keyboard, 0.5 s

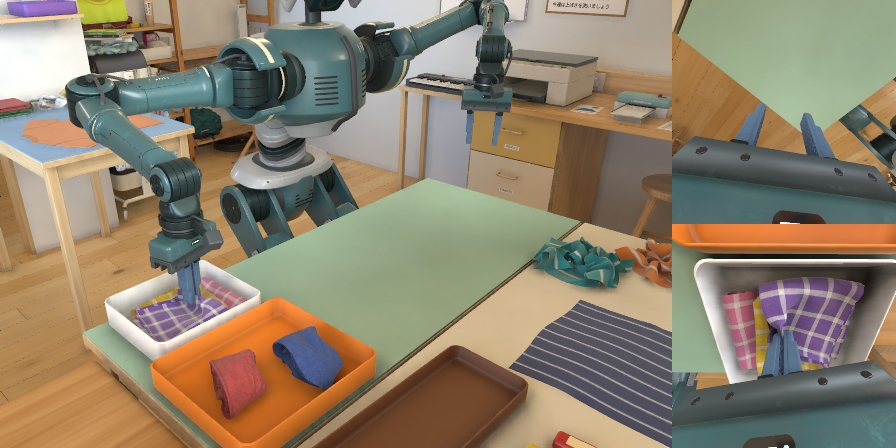R -251 516 824, 0 100 1, -50 0 -87, 3. L 346 396 1318, -1 100 0, -97 -1 24, 49. Base. Camera 565, 0 42 91, 100 1 0

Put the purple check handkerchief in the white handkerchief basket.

R> d1 q1 z6
